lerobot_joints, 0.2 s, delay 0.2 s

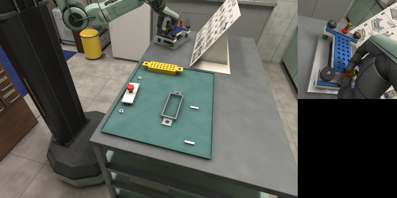R joints -39 5 104 9 -72 -10, 462 371 957, -1 4 -100, 65 76 3, 5, tips 23 38 129, 25 71 131, 8 54 75, -13 51 67. Torso joints 794. Camera 704 -603 1370, -24 69 -68, 94 34 1
{"j1.pos": -38.8, "j2.pos": 5.1, "j3.pos": 104.0, "j4.pos": 8.5, "j5.pos": -71.6, "j6.pos": -10.3, "grip.pos": 5, "thumb_x.pos": 22.8, "thumb_y.pos": 38.4, "thumb_z.pos": 129.3, "index_x.pos": 24.7, "index_y.pos": 71.3, "index_z.pos": 130.6, "middle_x.pos": 8.2, "middle_y.pos": 54.2, "middle_z.pos": 75.4, "ring_x.pos": -13.5, "ring_y.pos": 51.4, "ring_z.pos": 67.1, "t1.pos": 793.5}

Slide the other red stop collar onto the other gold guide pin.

{"j1.pos": -38.8, "j2.pos": 5.2, "j3.pos": 104.1, "j4.pos": 8.5, "j5.pos": -71.7, "j6.pos": -10.3, "grip.pos": 5, "thumb_x.pos": 22.8, "thumb_y.pos": 37.4, "thumb_z.pos": 129.3, "index_x.pos": 24.7, "index_y.pos": 72.3, "index_z.pos": 130.6, "middle_x.pos": 8.2, "middle_y.pos": 54.2, "middle_z.pos": 75.3, "ring_x.pos": -13.5, "ring_y.pos": 51.4, "ring_z.pos": 67.0, "t1.pos": 793.5}
